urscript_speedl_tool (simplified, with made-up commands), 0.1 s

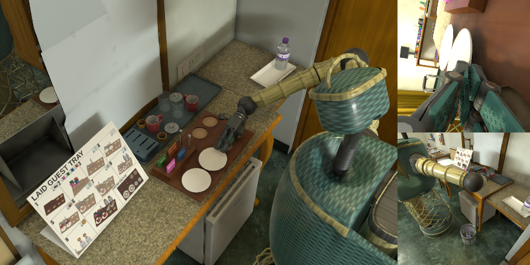R 100 1380 1173, -52 33 -79, 18 94 27, 4. Base. Camera 2178, 0 74 68, 100 0 0

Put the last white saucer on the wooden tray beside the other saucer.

speedl(in_tool([0.001, -0.001, 0.012, -0.01, -0.04, -0.04]), a=5)
rq_move(213)
set_base([0.000, 0.000, 0.00])
